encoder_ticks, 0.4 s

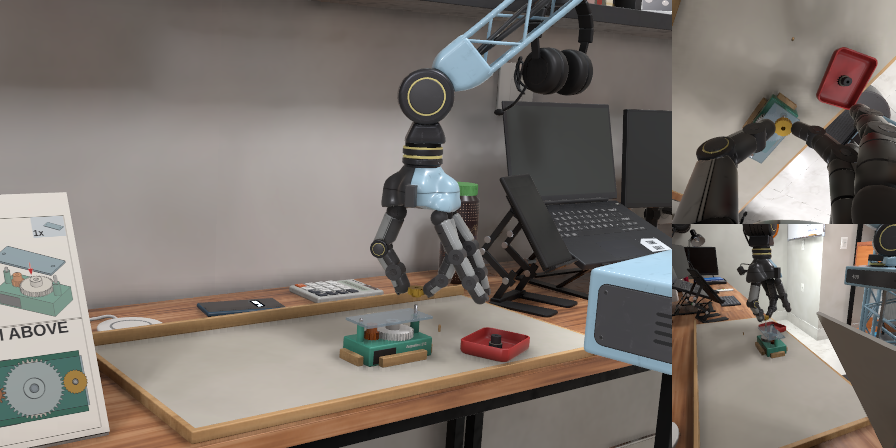R joints 52 47 58 120 -56 49 -162, 607 -66 125, -2 -1 -100, -91 -41 2, 20, tips 0 -24 176, 30 95 177, 0 20 177, -30 102 174. Torso joints 478. Base. Camera -203 962 422, 68 -71 -16, -72 -70 5
2639,2579,2713,3411,1408,2607,201,20,0,-24,176,30,95,177,0,20,177,-30,102,174,478,0,0,2048

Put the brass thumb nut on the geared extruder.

2640,2588,2711,3418,1391,2602,172,5,0,-15,173,30,95,177,0,8,173,-30,108,170,478,0,0,2048
